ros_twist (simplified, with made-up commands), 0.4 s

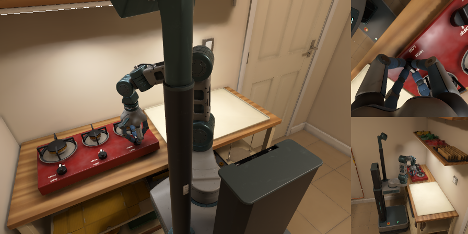R 393 153 101, 0 0 -100, 100 4 0, 30, tips 0 -26 156, 20 0 158, 0 23 156, -15 0 158. Base. Camera -341 304 711, 74 -35 -57, -45 -89 -3

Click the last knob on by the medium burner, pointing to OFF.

twist: {linear: {x: 0.000, y: 0.000, z: -0.014}, angular: {x: 0.00, y: 0.00, z: 0.00}}
gripper: {position: 0.015}
thumb: {thumb_x: 0.000, thumb_y: 0.000, thumb_z: 0.000}
index: {index_x: 0.000, index_y: 0.000, index_z: 0.000}
middle: {middle_x: 0.000, middle_y: 0.000, middle_z: 0.000}
ring: {ring_x: 0.000, ring_y: 0.000, ring_z: 0.000}
cmd_vel: {linear: {x: 0.000, y: 0.000}, angular: {z: 0.000}}
